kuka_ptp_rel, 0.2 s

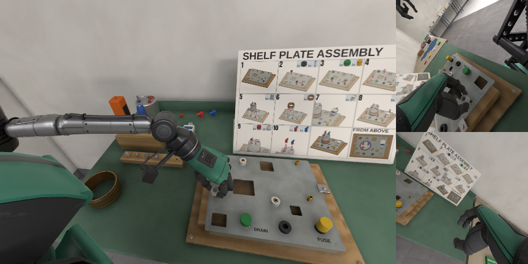R joints 100 89 -59 117 98 -82 12, 431 -333 332, 0 0 -100, 94 34 0, 31, tips 15 24 124, 24 70 126, 6 70 125, -10 40 66, -22 39 59. L joints 83 87 -89 137 97 -46 -40, 345 178 86, 12 2 -99, -17 99 0, 13, tips 15 -32 124, 24 -62 126, 6 -60 125, -10 -43 56, -22 -42 51. Torso joints 231. Base. Head 34 33. Camera 135 50 491, 61 47 -64, 56 -83 -8

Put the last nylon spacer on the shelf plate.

R: PTP_REL {A1 -0.03, A2 -0.10, A3 -0.04, A4 -0.11, A5 -0.05, A6 0.01, A7 -0.02}
L: PTP_REL {A1 -1.05, A2 1.43, A3 -0.70, A4 2.58, A5 -5.95, A6 2.92, A7 1.80}
L: GRIP(0.4)
